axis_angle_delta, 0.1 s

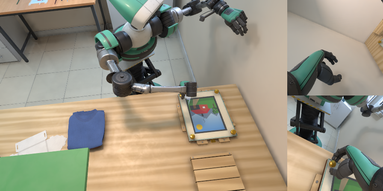R 486 32 42, 0 0 -100, -78 63 0, 27, tips 15 25 124, 24 66 125, 6 67 126, -10 43 56, -22 42 51. L 504 366 330, 72 24 -65, -68 42 -60, 43, tips 15 -18 125, 24 -76 125, 6 -76 125, -10 -41 66, -21 -39 60. Base. Camera 877 -461 922, -49 28 -82, 58 82 -6

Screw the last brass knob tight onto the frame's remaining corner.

right position: -0.1 0.1 -0.1; rotation: -0.01 -0.01 1.00 29.4; gripper: 2.9; thumb: 0.0 0.0 0.0; index: 0.0 0.1 0.0; middle: 0.0 0.3 -0.1; ring: 0.0 0.0 0.4; little: 0.1 -0.2 0.3
left position: 0.0 0.0 0.0; gripper: 4.3; thumb: -0.1 0.1 0.0; index: 0.0 0.0 0.0; middle: 0.0 0.0 0.0; ring: 0.0 0.0 0.0; little: 0.0 0.0 0.0
base: 0.0 0.0 0.0
